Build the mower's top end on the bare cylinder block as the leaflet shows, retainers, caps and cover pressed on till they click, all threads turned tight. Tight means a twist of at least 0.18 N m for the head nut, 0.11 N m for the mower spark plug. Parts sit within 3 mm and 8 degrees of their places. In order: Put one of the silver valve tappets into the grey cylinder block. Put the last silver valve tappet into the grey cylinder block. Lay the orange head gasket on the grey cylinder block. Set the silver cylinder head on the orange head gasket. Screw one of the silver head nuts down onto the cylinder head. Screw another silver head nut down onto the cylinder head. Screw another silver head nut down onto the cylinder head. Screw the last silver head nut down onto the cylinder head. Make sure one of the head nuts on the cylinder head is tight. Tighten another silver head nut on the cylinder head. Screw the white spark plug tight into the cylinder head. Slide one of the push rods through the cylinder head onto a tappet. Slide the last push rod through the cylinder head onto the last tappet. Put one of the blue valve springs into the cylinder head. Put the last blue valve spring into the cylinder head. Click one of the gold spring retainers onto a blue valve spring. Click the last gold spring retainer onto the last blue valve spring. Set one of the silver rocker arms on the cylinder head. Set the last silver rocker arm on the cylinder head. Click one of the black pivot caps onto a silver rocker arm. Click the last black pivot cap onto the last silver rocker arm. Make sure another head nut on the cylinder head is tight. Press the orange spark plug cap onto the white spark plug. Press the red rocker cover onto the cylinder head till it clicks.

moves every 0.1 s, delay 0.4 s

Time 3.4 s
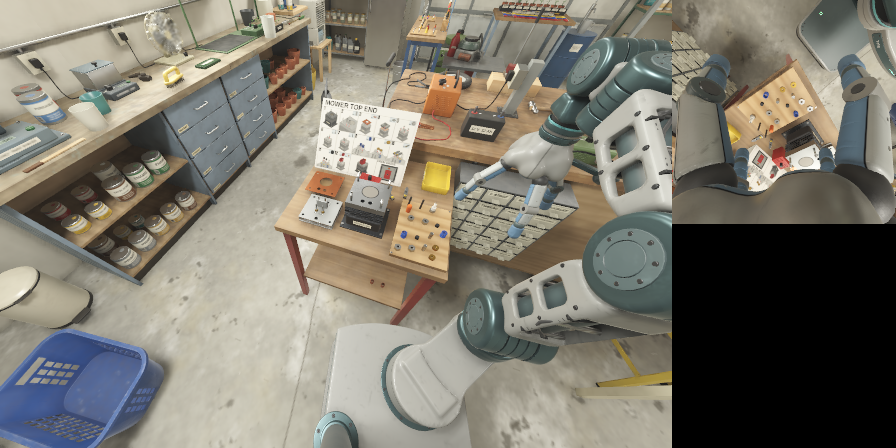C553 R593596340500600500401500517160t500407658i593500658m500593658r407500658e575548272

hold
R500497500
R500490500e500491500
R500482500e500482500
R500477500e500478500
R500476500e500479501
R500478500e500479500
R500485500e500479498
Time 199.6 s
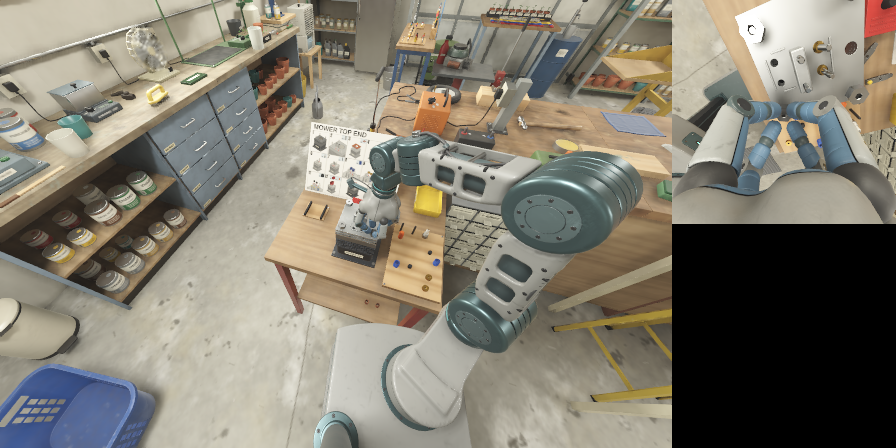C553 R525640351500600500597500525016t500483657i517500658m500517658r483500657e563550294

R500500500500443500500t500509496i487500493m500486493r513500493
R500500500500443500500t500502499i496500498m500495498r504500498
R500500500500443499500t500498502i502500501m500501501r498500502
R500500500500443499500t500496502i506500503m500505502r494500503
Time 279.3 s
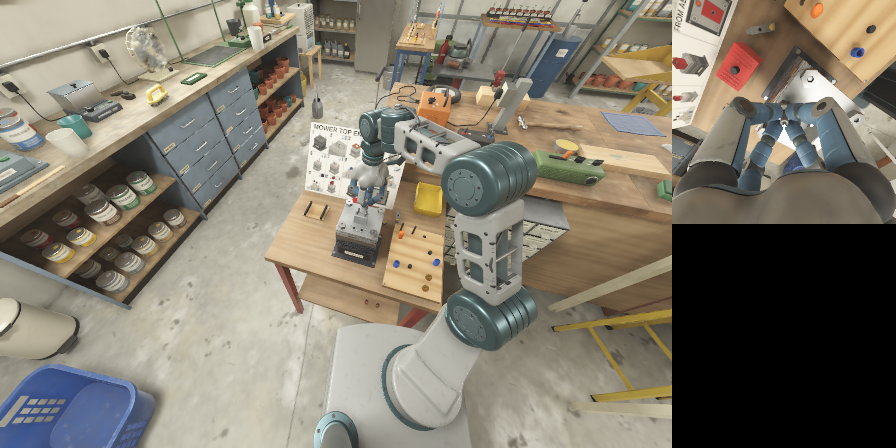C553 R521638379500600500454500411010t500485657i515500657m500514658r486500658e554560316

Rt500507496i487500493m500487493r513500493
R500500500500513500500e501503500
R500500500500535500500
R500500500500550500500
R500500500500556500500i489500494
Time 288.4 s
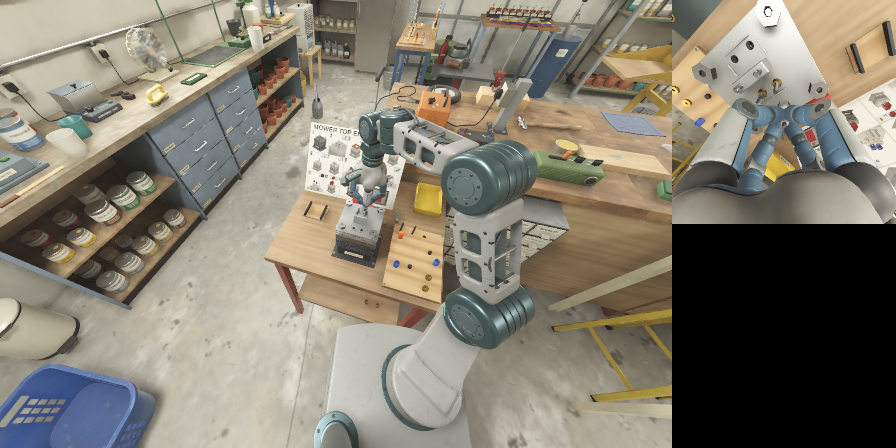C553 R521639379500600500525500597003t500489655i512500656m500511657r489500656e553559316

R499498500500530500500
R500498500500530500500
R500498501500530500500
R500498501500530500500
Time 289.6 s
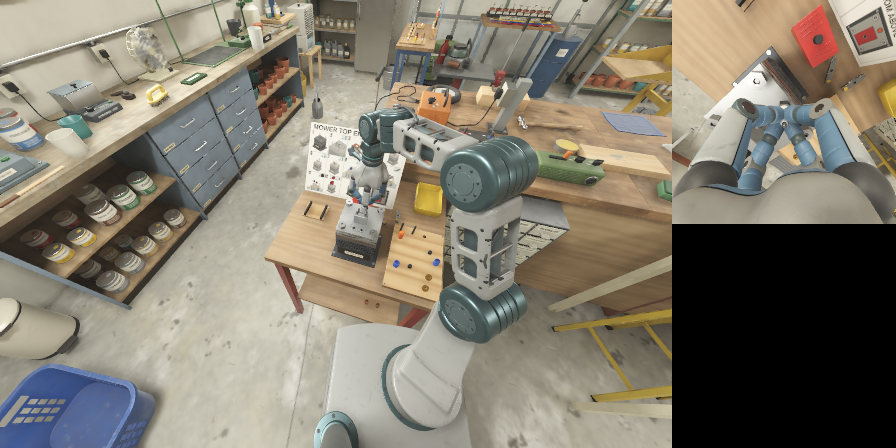C553 R521638379500600500597500474003t500489655i512500656m500511657r489500656e552557316

R500498500500525500500
R500498501501519500500
hold
R500498501500502501500
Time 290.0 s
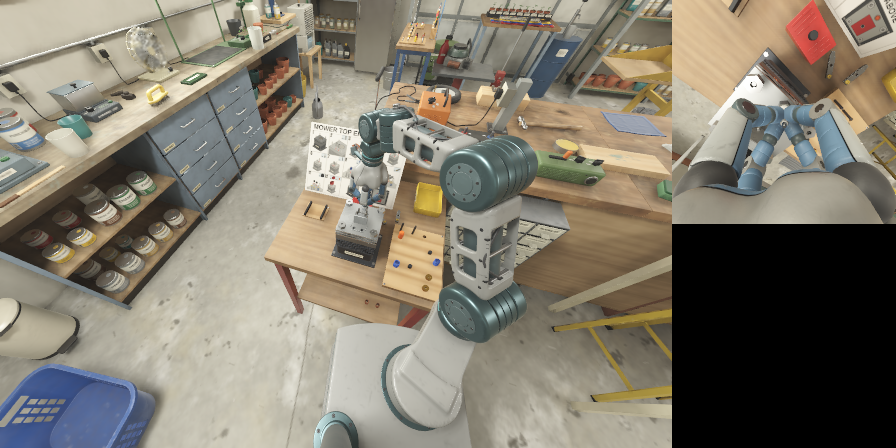C553 R521638379500600500595500469003t500489655i512500656m500511657r489500656e552557316

R500498501500501501500
hold
R500500500500500500500
hold
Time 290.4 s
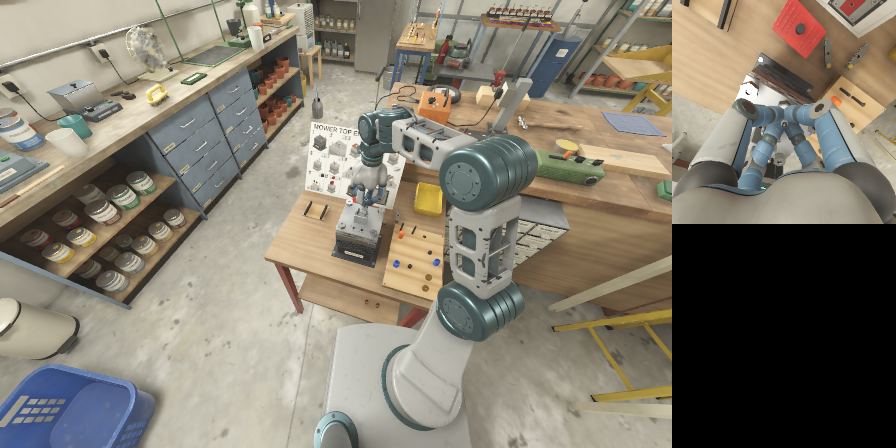C553 R521638379501600500585499447003t500489655i512500656m500511657r489500656e552557316

hold
hold
Rt500527480i458501462m500456460r542501462
R500499500t500512493i479500487m500479487r520500487
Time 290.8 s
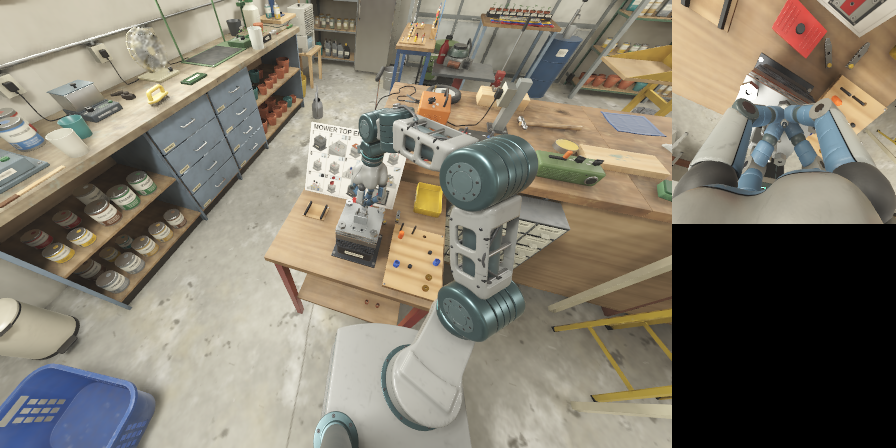C553 R521638379500600499585500447003t500489655i512500656m500511657r490500656e552557316

R500498501t500499500i501500500m500501500r499500500
R500498501501501500500t500497500i503500500m500503500r497500500
Rt500496500i504500500m500504500r496500500
Rt500491500i508500500m500508499r492500499
Rt500492501m500509499r491500500
Rm500506500r493500501
Rr497500501
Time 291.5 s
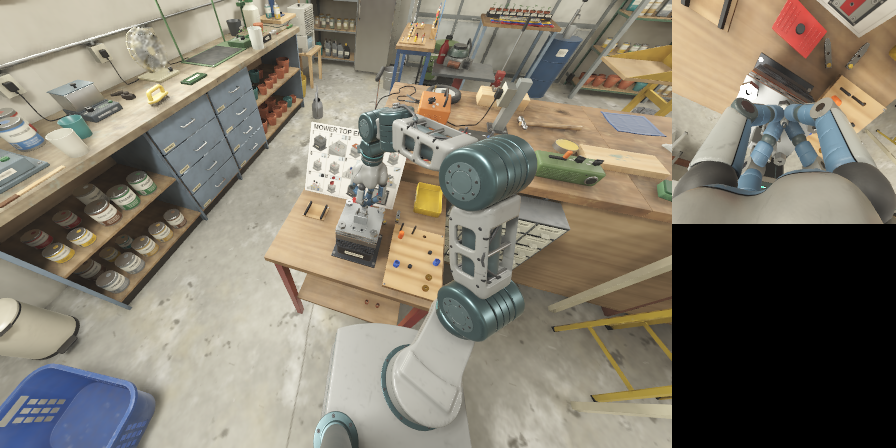C553 R521638379500600500585500447009t500487656i514500657m500514658r486500657e552557316

Rt500499501i501500501
hold
hold
hold
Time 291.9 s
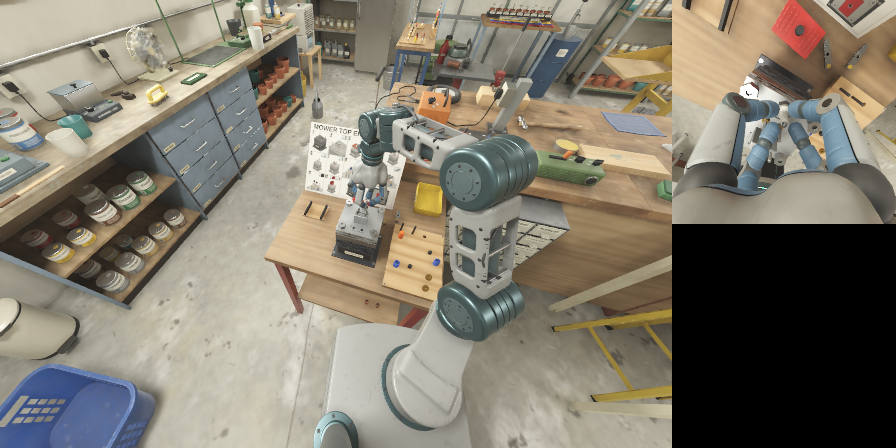C553 R521638379500600500585500447025t500478656i521500657m500522657r478500657e552557316

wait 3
R501494500
R501487500
R500482500
R499481499
R499483500
R500488500
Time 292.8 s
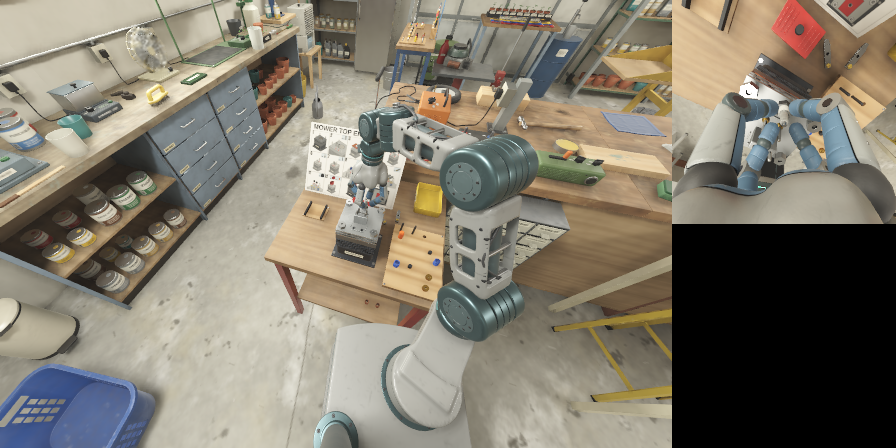C553 R521637379500600500585500447027t500477657i522500658m500523657r477500658e552557316

R501494500
hold
R500499500
hold
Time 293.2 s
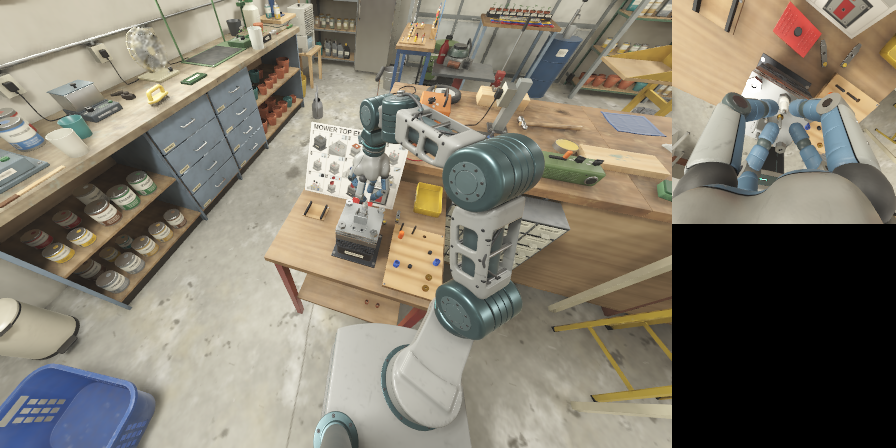C553 R521629379500600500585500447027t500477657i522500658m500523657r477500658e552555315

Ri501500500r499500500
Rt500490504i515500504m500510504r486500504
Rt500467507i549500506m500533507r454500506
Rt500445504i576500495m500556504r428500498
Rt500443496i576500484m500559497r421500483
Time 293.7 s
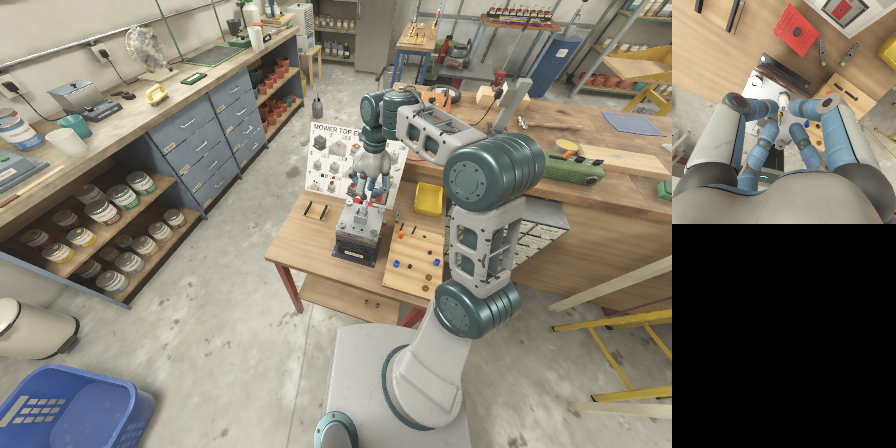C553 R521628379500600500585500447027t500477657i522500658m500523657r477500658e552555314

Rt500461493i558500476m500542493r446500481
Rr472500485
Ri516500488r487500491
Ri508500493r489500491
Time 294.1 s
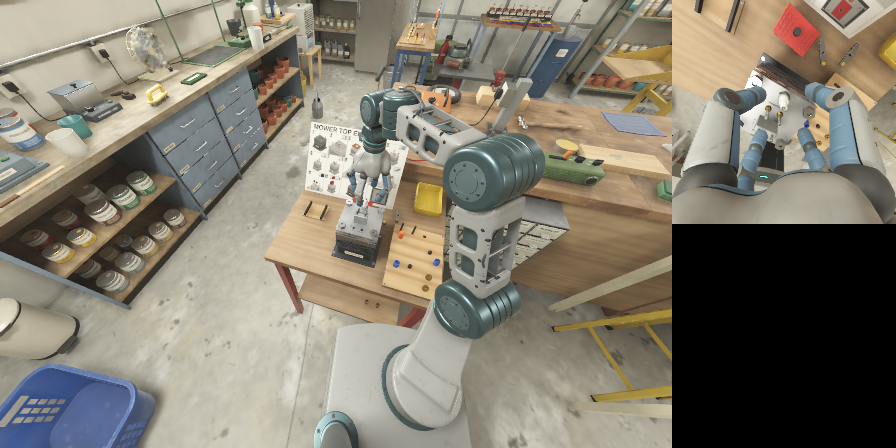C553 R521628379500600500585500447087t500445665i563500664m500551664r439500664e552555314

Rt500504500m500496500r491500492
R501497500i502500498
R502495500500499500500t500510500m500494500
R506495500500498500500t500503499
